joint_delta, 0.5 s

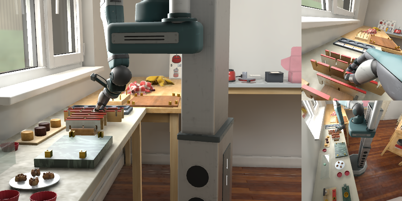R joints 42 72 124 -67 45, 414 -273 60, 55 8 -83, 24 -97 7, 3, tips 15 37 125, 21 54 126, 4 55 126. Torso joints 837. Base. Camera -333 1157 356, 33 -93 -16, -94 -34 -1

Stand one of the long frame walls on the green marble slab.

R501478518505500498t502517493i499491495m500495497 B500500500
